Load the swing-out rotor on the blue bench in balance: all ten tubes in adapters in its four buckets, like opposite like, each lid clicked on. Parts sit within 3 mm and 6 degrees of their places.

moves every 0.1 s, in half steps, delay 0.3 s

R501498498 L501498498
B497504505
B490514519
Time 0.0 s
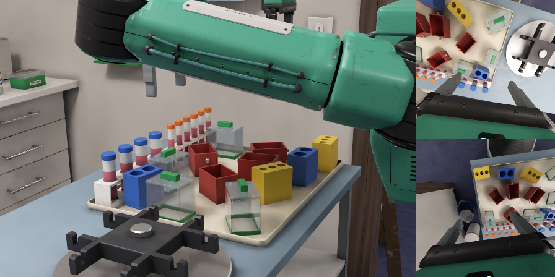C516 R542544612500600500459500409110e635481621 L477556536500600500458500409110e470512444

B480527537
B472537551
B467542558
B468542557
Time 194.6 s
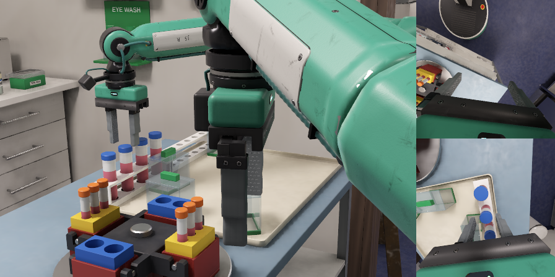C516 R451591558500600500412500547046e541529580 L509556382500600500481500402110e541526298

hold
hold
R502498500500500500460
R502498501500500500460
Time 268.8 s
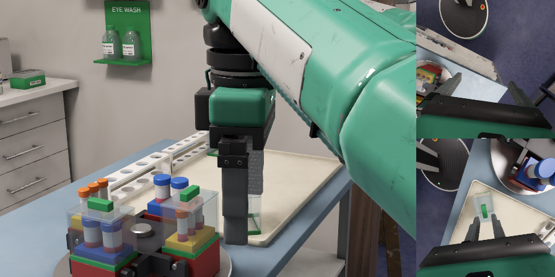C516 R514590514500600500401500487027e560521594 L509556382500600500481500402110e541526299

hold
hold
hold
hold
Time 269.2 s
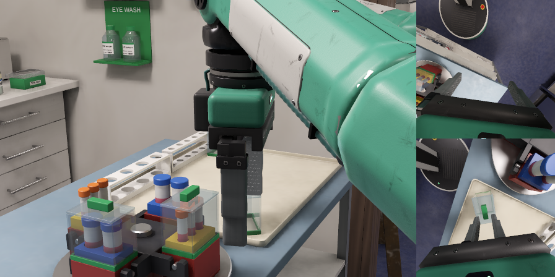C516 R514591514500600500401500487027e560521594 L509556382500600500481500402110e541526299

hold
R500498500
hold
R502500500
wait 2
R503508497
R506518492500502500500
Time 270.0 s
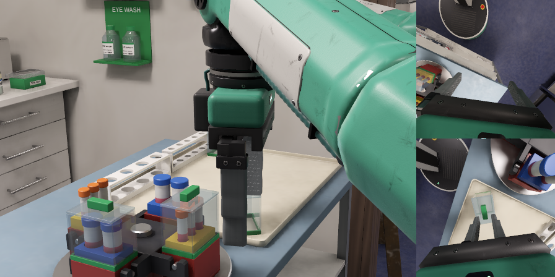C516 R514591514500600500401500487027e560521593 L509556382500600500481500402110e541526299

R507524494
R505526497500502500500
R504526499
R502524500
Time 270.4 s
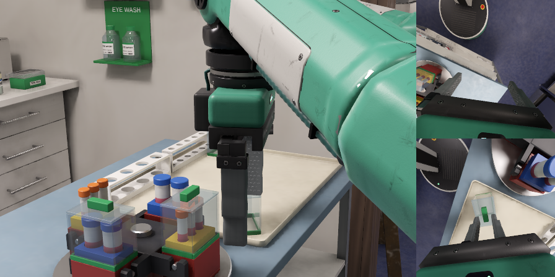C516 R515594513500600500401500488027e558522593 L509556382500600500481500402110e541526299

R502514500
hold
hold
R502498501500500500473
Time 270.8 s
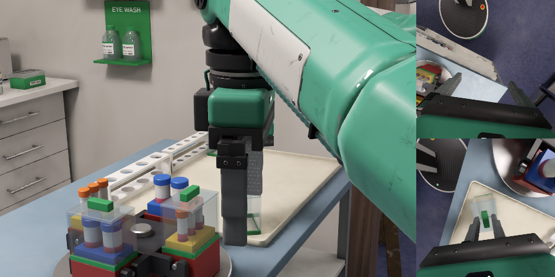C516 R515599513500600500401500488027e557525593 L509556382500600500481500402110e541526299

hold
hold
hold
hold
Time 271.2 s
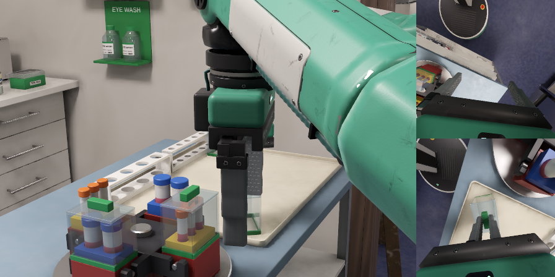C516 R515599513500600500401500488013e557525593 L509556382500600500481500402110e541526299

hold
R502470500
R502438500e506466499
R502410500e510454498
R500396498e509452496
R490392494500504500500e502454489
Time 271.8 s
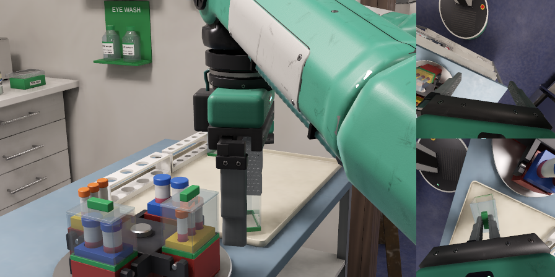C516 R515591513500600500401500488013e558522593 L508556382500600500481500402110e541526299

R476396487500508500500e489454482
R456412478500512500500e472456470
R437428468500518500500
R420446460500522500500
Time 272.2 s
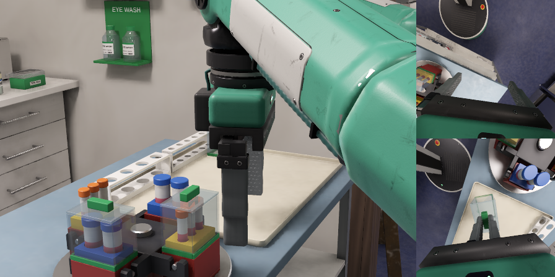C516 R512572511500600500400500491013e559512591 L509556382500600500481500402110e541526298

R411464456500524502500
R409478454500524502500
R407488455500526502500
R407494455500526502500e437494427
